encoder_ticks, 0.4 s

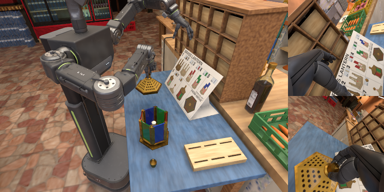R joints 83 17 -83 112 90 -60 -8, 349 113 236, 0 1 -100, -19 98 1, 19, tips 13 24 104, 20 55 105, 5 54 105, -8 35 47, -18 35 43. L joints -9 115 24 115 96 -61 38, 478 338 386, 0 0 -100, -100 0 0, 81, tips 13 10 103, 18 -89 104, 3 -90 105, -11 -90 102, -24 -88 86. Torso joints 772. Base. Camera 668 -612 683, -35 72 -60, 92 40 -6
2996,2245,1101,3326,3074,1370,1961,19,13,24,104,20,55,105,5,54,105,-8,35,47,-18,35,43,1942,3352,2321,3358,3139,1357,2483,81,13,10,103,18,-89,104,3,-90,105,-11,-90,102,-24,-88,86,772,0,0,2048

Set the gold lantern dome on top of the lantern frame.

2971,2415,1171,3297,3239,1274,1677,4,15,41,99,18,44,102,5,47,102,-8,36,47,-18,34,43,1943,3351,2321,3358,3138,1356,2482,81,13,10,103,18,-89,104,3,-90,105,-11,-90,102,-24,-88,86,772,0,0,2048
